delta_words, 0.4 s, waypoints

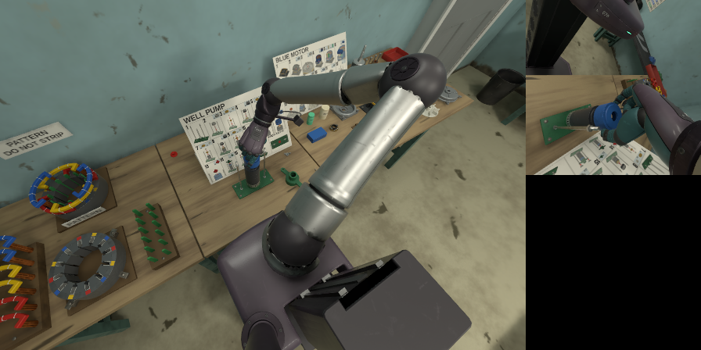R -38 634 434, -23 97 8, -33 0 -94, 34, tips 15 13 124, 14 79 125, 6 45 63, -10 43 56, -22 42 50. Base. Head -31 60. Camera 834, 0 87 50, 100 0 0

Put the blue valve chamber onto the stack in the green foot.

R left 1 down 1 near 1 tipaway 0 close 15t501519497i502482497m500500500r500500500l500500500 B500500500 E501500
